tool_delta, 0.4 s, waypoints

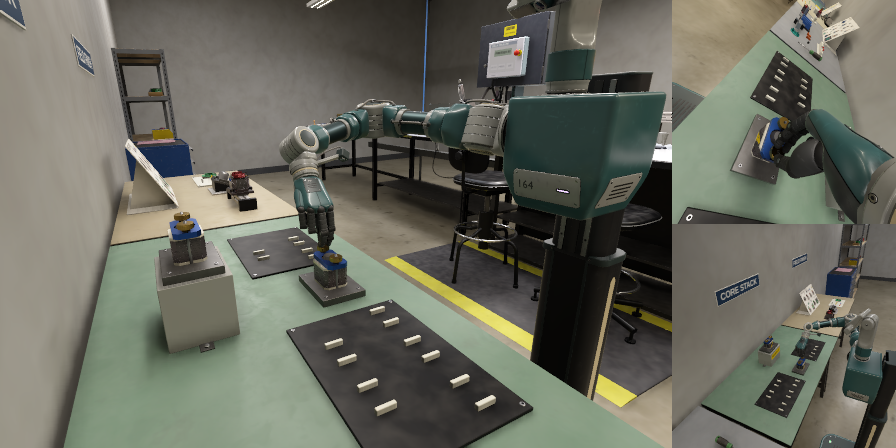R -39 289 792, 1 100 1, 32 1 -95, 7, tips 15 36 125, 24 57 125, 7 57 126, -10 40 66, -21 39 60. Base. Camera 390, -1 31 95, 100 3 0

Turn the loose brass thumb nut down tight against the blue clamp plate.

R498502499500499391501t500501500i500501501m500500500r500500499l500500500 B500500500
